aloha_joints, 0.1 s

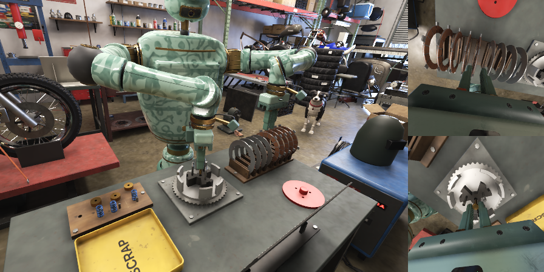R joints 101 24 -102 95 -116 95 -30, 483 -84 967, 0 0 -100, 95 -31 0, 13. L joints 110 51 -100 119 -116 104 47, 418 215 1028, 0 1 -100, 21 -98 0, 20. Torso joints 332. Base. Camera 951 -299 1304, -81 39 -43, 40 91 6
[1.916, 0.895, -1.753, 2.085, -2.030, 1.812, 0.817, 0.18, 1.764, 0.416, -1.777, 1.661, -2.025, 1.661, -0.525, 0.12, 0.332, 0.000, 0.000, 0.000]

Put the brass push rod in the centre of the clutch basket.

[1.916, 0.896, -1.753, 2.085, -2.030, 1.812, 0.817, 0.18, 1.752, 0.415, -1.780, 1.659, -2.033, 1.650, -0.519, 0.00, 0.333, 0.000, 0.000, 0.000]
